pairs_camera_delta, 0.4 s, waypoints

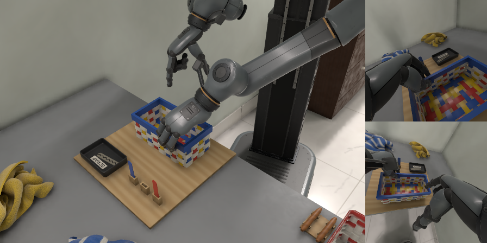R 14 -129 922, 19 86 48, -97 24 -5, 69, tips 16 -13 122, 29 102 124, 6 44 75, -13 40 67. L -31 40 842, -24 58 78, 76 -39 52, 6, tips 17 -39 123, 25 -63 125, 6 -61 124, -14 -59 121. Camera 657, -4 -77 -64

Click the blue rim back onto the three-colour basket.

R: position x=-1 y=-13 z=-10 rotation rx=+0.2 ry=+0.1 rz=-0.1 grip=+2 thumb thumb_x=+0 thumb_y=+0 thumb_z=+0 index index_x=+0 index_y=+3 index_z=-1 middle middle_x=+0 middle_y=+0 middle_z=+0 ring ring_x=+0 ring_y=+0 ring_z=+0 | L: position x=+11 y=-20 z=-31 rotation rx=+0.1 ry=-0.9 rz=+0.6 grip=+42 thumb thumb_x=+0 thumb_y=+25 thumb_z=+1 index index_x=+2 index_y=-21 index_z=+0 middle middle_x=+0 middle_y=-22 middle_z=+1 ring ring_x=-1 ring_y=-18 ring_z=+0
